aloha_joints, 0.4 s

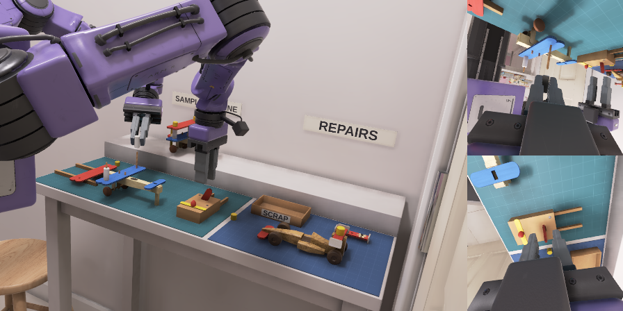R joints 117 18 51 87 -38 -76 -31, 536 -80 84, 1 0 -100, 96 28 0, 26. L joints 117 24 32 74 36 -103 86, 487 121 127, -55 -60 -58, 74 -68 0, 11. Torso joints 694. Base. Camera -89 -726 409, 71 64 -29, 69 -72 10
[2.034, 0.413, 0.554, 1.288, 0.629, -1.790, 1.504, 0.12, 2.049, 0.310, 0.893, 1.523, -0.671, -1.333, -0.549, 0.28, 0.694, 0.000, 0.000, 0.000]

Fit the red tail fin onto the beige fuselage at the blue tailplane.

[2.003, 0.409, 0.554, 1.272, 0.627, -1.782, 1.481, 0.00, 1.989, 0.308, 0.890, 1.526, -0.742, -1.283, -0.557, 0.28, 0.694, 0.000, 0.000, 0.000]
